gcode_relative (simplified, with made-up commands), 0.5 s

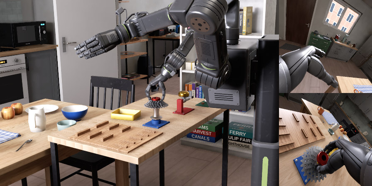R 422 -139 126, 0 0 -100, 97 24 -1, 50, tips 13 8 104, 20 71 105, 5 71 105, -8 34 55, -18 32 49. L 450 406 424, 89 4 -45, 4 -100 0, 81, tips 13 10 103, 18 -89 104, 3 -89 105, -11 -90 102, -24 -88 86. Base. Camera -246 1493 567, 41 -88 -23, -91 -41 -3

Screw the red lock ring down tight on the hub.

T1 G91 G1 X0.9 Y-0.6 Z-0.3 A0.0 B0.0 C47.7 S50.1
T2 G91 G1 X-0.3 Y0.2 Z0.0
